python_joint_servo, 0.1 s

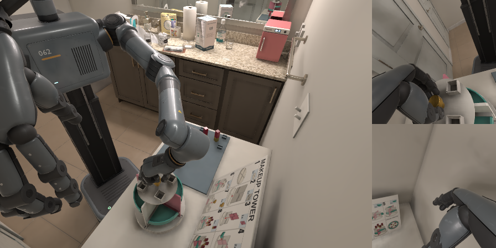R joints 103 49 -58 47 -107 94 -128, 702 -169 578, -3 23 -97, 86 -49 -14, 96, tips 17 -13 122, 29 106 123, 6 107 125, -18 107 121. L joints 73 19 -53 47 103 -95 -93, 606 9 209, 0 -1 -100, 69 73 -1, 23, tips 17 -26 123, 25 -65 124, 6 -66 125, -14 -43 56. Torso joints 769. Camera 910 -172 769, -52 52 -68, 69 72 3
right.servo_j([1.792, 0.861, -1.017, 0.828, -1.873, 1.641, -2.242])
right.gripper.move(0.096)
right.move_thumb(0.017, -0.013, 0.122)
right.move_index(0.029, 0.106, 0.123)
right.move_middle(0.006, 0.107, 0.125)
right.move_ring(-0.018, 0.107, 0.121)
left.servo_j([1.274, 0.327, -0.921, 0.828, 1.801, -1.666, -1.627])
left.gripper.move(0.023)
left.move_thumb(0.017, -0.026, 0.123)
left.move_index(0.025, -0.065, 0.124)
left.move_middle(0.006, -0.066, 0.125)
left.move_ring(-0.014, -0.043, 0.056)
torso.move(0.769)

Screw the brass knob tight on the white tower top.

right.servo_j([1.793, 0.860, -1.018, 0.829, -1.874, 1.642, -2.240])
left.servo_j([1.249, 0.370, -0.910, 0.910, 1.804, -1.632, -1.544])
left.gripper.move(0.030)
left.move_thumb(0.017, -0.022, 0.123)
left.move_index(0.026, -0.071, 0.124)
left.move_middle(0.006, -0.072, 0.124)
left.move_ring(-0.014, -0.042, 0.059)
